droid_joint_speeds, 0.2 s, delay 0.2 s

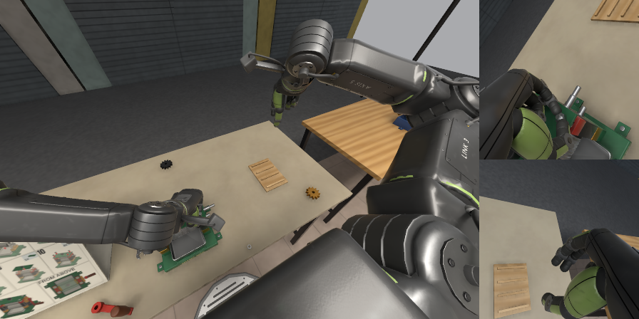R joints 116 71 -90 125 -106 103 -97, 414 -335 1156, 1 1 -100, 82 -57 0, 38, tips 15 21 124, 23 74 125, 6 73 125, -10 40 66, -21 39 59. L joints 100 18 -113 133 -137 70 -82, 334 -26 955, 0 -1 -100, -86 51 0, 2, tips 21 -34 107, 18 -57 109, 6 -45 63, -10 -43 56, -22 -42 51. Torso joints 454. Base. Head -28 47. Camera 93 -39 1423, 60 -32 -73, -47 -88 0

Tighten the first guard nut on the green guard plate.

[0.00, 0.00, 0.00, 0.00, 0.00, 0.01, 0.01, 0.61, 0.000, 0.000, 0.000, 0.000, 0.000, 0.000, 0.000, 0.000, 0.000, 0.000, 0.000, 0.000, 0.000, 0.000, 0.000, 0.00, 0.01, 0.00, 0.01, -0.01, 0.00, 0.00, 0.89, -0.004, 0.032, 0.002, -0.005, -0.033, -0.002, 0.000, 0.000, 0.007, 0.002, 0.006, 0.006, 0.000, 0.000, 0.000, 0.000, 0.000, 0.000, 0.00, 0.00, 0.00]
